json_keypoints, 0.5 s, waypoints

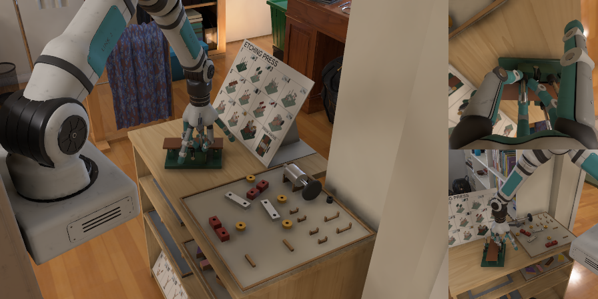R 568 246 80, 0 0 -100, 3 100 0, 14, tips 0 -15 146, 97 -32 142, 9 13 147, -9 12 147, -95 -31 143. Base. Camera -127 -704 842, 53 64 -55, 77 -64 -1
{"arm": {"points": [567.9, 245.9, 199.7, 567.4, 229.2, 79.7, 568.4, 263.6, 79.8], "thumb": [0.0, -14.8, 146.1], "index": [96.5, -31.6, 142.0], "middle": [8.6, 12.8, 147.0], "ring": [-9.1, 12.4, 147.4], "little": [-95.1, -31.1, 142.9]}, "base": [0.0, 0.0, 0.000]}

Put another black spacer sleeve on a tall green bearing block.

{"arm": {"points": [568.2, 246.1, 199.6, 567.5, 224.8, 79.5, 568.8, 268.2, 79.6], "thumb": [0.0, -18.8, 144.9], "index": [97.5, -31.6, 141.0], "middle": [12.0, 16.9, 146.4], "ring": [-11.5, 16.3, 146.4], "little": [-96.1, -31.1, 141.9]}}
